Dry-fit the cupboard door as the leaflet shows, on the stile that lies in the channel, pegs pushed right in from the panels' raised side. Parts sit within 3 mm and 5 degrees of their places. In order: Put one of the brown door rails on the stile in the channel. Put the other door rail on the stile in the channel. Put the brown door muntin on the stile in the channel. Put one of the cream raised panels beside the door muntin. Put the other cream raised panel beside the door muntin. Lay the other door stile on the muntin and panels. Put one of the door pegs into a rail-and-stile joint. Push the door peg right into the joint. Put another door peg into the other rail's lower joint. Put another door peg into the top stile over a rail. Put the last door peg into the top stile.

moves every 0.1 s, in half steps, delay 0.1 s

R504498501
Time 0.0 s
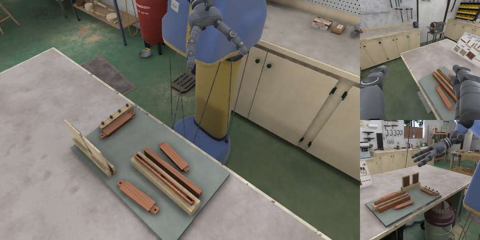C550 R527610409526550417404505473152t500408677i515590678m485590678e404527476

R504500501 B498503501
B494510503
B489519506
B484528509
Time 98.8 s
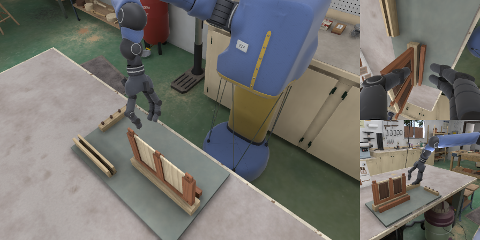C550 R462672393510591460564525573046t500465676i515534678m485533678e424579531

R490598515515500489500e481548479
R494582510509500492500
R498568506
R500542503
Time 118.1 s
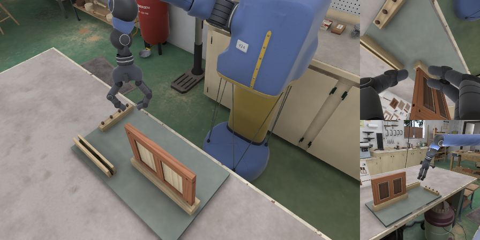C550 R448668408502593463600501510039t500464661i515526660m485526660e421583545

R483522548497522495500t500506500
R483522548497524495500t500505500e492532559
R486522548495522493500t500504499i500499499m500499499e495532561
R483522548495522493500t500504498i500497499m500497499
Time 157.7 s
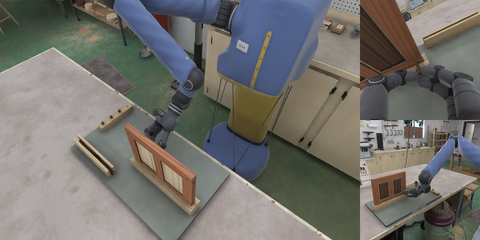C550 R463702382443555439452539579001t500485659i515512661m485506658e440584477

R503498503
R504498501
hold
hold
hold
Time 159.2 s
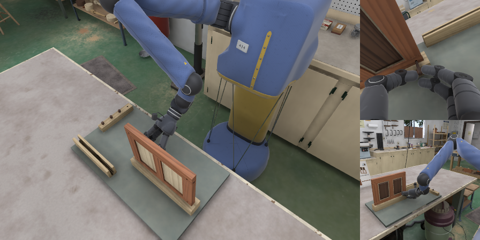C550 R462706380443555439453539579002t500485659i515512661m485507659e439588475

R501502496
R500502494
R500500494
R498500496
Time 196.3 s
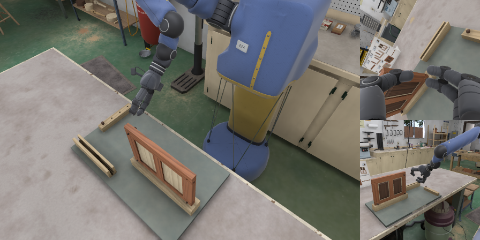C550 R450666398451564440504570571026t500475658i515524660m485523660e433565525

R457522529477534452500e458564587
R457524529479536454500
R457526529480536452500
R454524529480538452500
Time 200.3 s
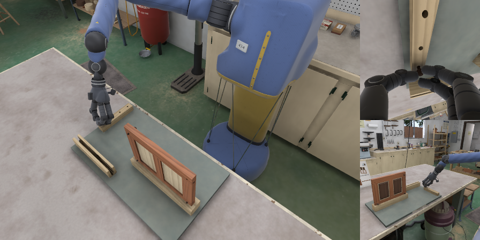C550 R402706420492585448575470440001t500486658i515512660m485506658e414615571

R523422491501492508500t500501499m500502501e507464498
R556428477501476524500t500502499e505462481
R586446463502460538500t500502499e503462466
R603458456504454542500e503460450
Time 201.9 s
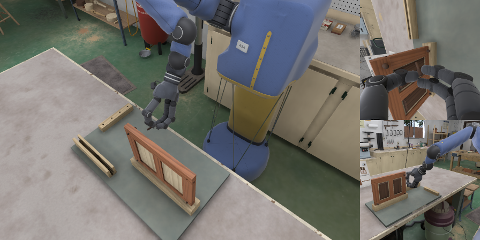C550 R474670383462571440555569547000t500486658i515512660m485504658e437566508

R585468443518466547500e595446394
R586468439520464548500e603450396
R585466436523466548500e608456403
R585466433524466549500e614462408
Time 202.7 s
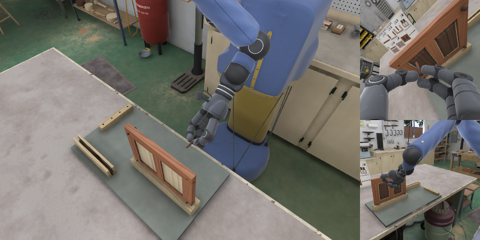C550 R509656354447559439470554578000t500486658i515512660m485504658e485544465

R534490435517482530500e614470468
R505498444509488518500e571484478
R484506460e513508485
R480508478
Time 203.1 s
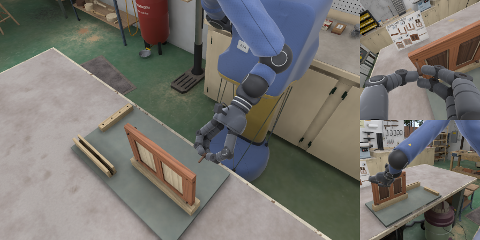C550 R515655342442555439452538579000t500486658i515512660m485504658e508539456

hold
Rt500504498m500501500
Rt500502499i500495498m500502501
hold
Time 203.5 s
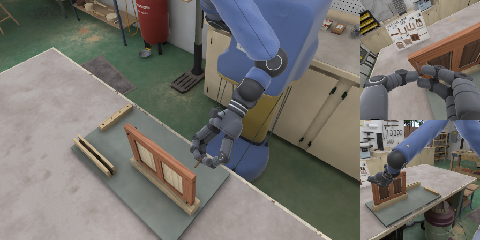C550 R512656339443555439452539579000t500486658i515512660m485504658e507540456

Rm500502501
R500500500
hold
R502498501
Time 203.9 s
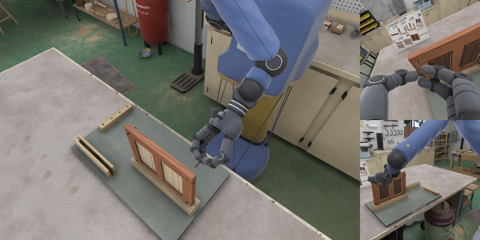C550 R512656339443555439452539579001t500486659i515511661m485506659e507540456

hold
hold
R501502498504504498500
R501508496507506495500
R501510493507508495500
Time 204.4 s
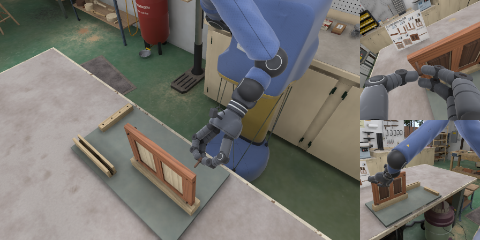C550 R512657339443556440453538580001t500486659i515511661m485507659e507541455

R499510492507506495500
R498508490503504497500
R498508493
R500504497
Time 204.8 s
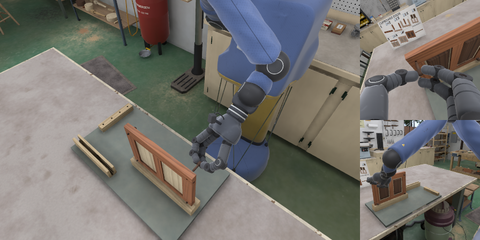C550 R511659337442560445458536583001t500486659i515511661m485507659e506543453

R501498498
hold
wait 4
R503496503
hold
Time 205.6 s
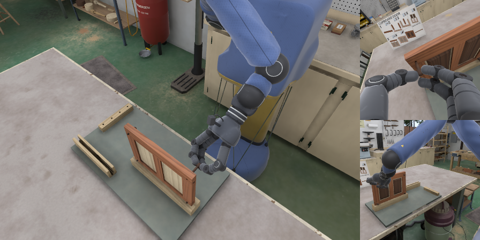C550 R510660337442560445458536583001t500486659i515511661m485507659e506544452

hold
hold
R503500497
R500504494
R498504493
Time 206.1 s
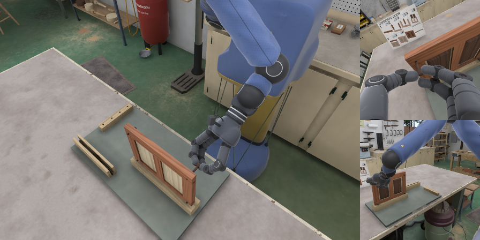C550 R510660336442560445458537583001t500486659i515511661m485507659e506544452

R500504494
R500502494
R498500496
R498498496
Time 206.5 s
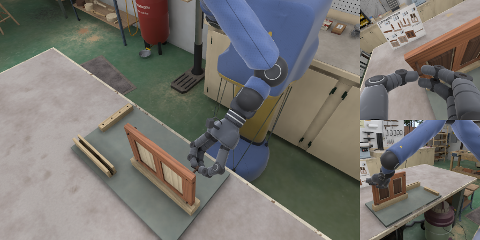C550 R509661335442560445458537583001t500486659i515511661m485507659e506545451

R498498496
hold
hold
hold
R502496501
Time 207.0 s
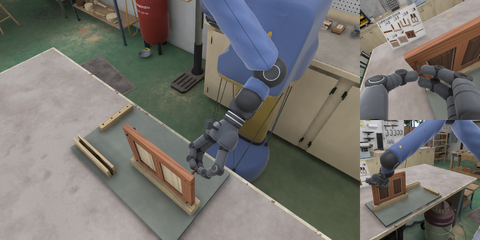C550 R509661334442560445458536583001t500486659i515511661m485507659e505546451

R502494501
hold
hold
hold
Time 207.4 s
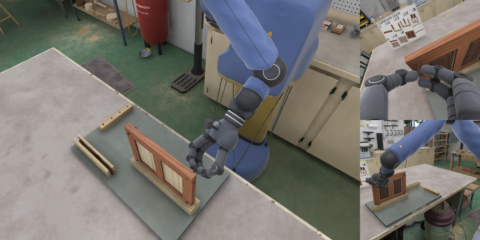C550 R508661334442560445458536583001t500486659i515511661m485507659e505545451

hold
hold
hold
R498498496
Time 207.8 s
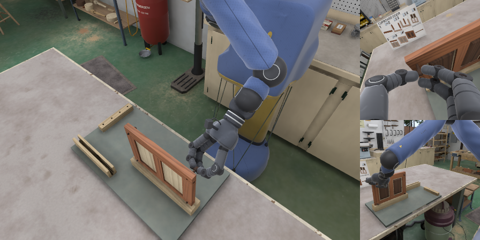C550 R508661334442560445458537583001t500486659i515511661m485507659e505545451

R493498489
R494498492
hold
hold
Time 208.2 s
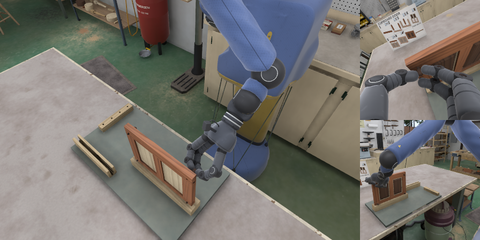C550 R507661332442560445458536583001t500486659i515511661m485507659e504546451

hold
R504498501
Rt500502499i500496498
Rt500501500i500499499
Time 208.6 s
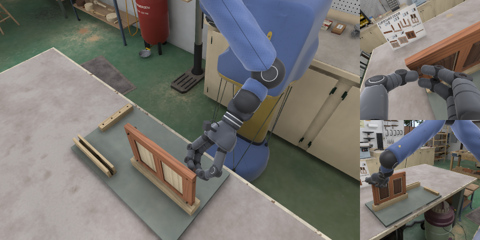C550 R507661332442560445458537583001t500486659i515511661m485507659e504546451

Rt500499500i500501500m500501500
Rt500498500i500502500m500503500
Rt500496500i500503500m500504500
Rt500495500i500504500m500505500
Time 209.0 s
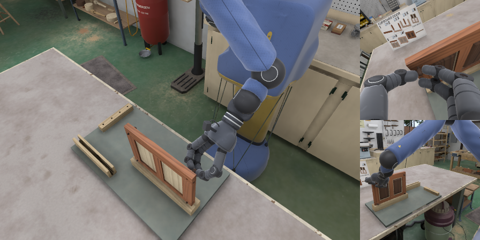C550 R507661332442560445458537583004t500484659i515513661m485508659e504546451

Rt500494500i500507500m500510501
Rt500497500m500509501
Ri500503499
hold
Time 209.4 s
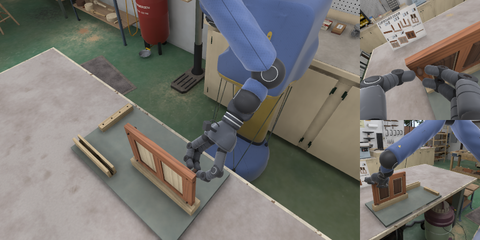C550 R507661332442560445458537583017t500479659i515520661m485517660e505546451

R505498504
R512498520m500501500
R514500536e502488510
R500502534
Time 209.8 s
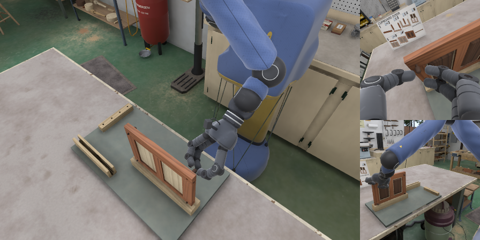C550 R508661334442560445458536583018t500479659i515519660m485519660e505546451

R485502521
R479502503
R485500490
R495498490
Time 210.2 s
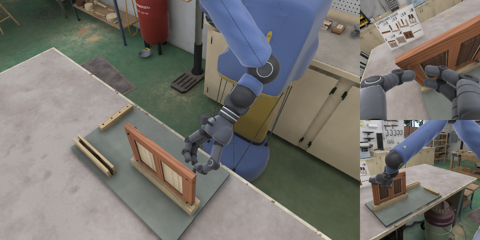C550 R505662338442560445458537583018t500479659i515519660m485520660e502544453

hold
R504496501
hold
hold
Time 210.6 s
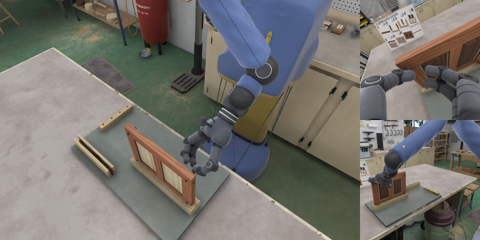C550 R504662338442560445458537583018t500479659i515519660m485520660e502545453

R522490521t500496500i500504500m500504500
R541482548t500488500i500513500m500513500
R544478571499500502500t500484504i500520509m500520509e519468527
R536482588497498503500t500484508i500516508m500515508e517464533
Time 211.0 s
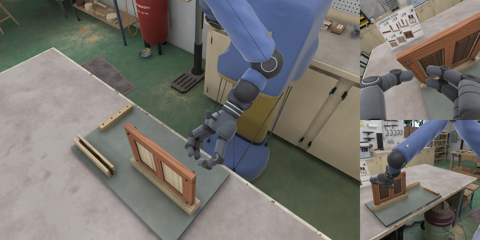C550 R510660344442560444458537583032t500472659i515526660m485526660e503542455

R521486602495498506500i500511507m500510507e510464537
R508492606494498508500e513466537
R504498592495498506500i500502501e542456540
R503498568496500505500t500498501e553458534
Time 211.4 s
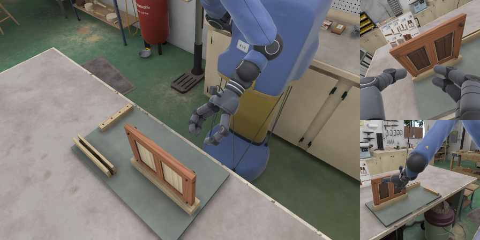C550 R513657366441554440454539580058t500459667i515540669m485539669e507533464

R503498539t500500499e531478519
Rt500500499m500501500e505496504
R500500500t500501500
Rt500499501
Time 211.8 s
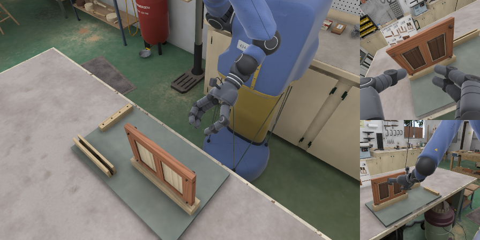C550 R513657373440553439454539580059t500459667i515541669m485540669e515527469

hold
hold
hold
hold
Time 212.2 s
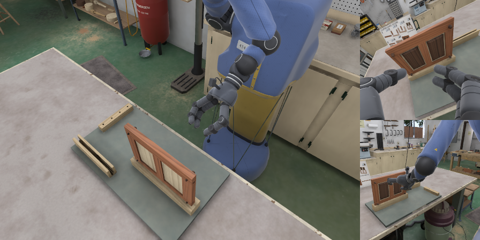C550 R513657373440553440454539580060t500458668i515541669m485540669e515527469

hold
hold
hold
hold
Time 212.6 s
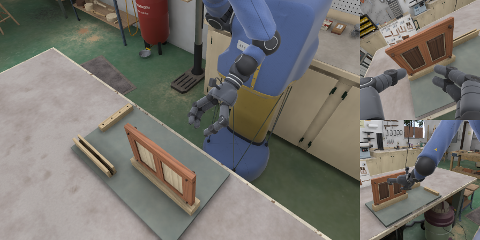C550 R513657373440553440454539580060t500458668i515541669m485540669e515527469

hold
hold
hold
hold
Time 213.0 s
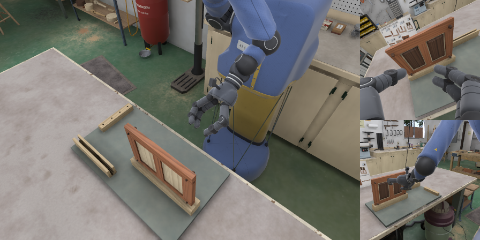C550 R513657373440553440454539580060t500458668i515541669m485540669e515527469

done
